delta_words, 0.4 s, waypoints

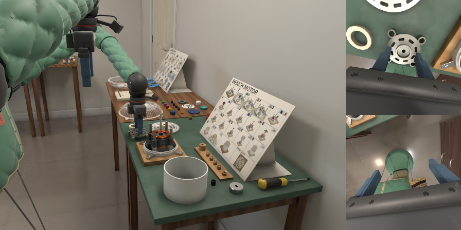R -225 171 733, 0 100 0, 22 0 -98, 110. L -142 497 1141, 0 100 0, 34 0 -94, 54. Camera 540, 1 35 94, 100 -3 0

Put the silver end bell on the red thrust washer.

R right 0 L right 1 down 9 tipaway 0
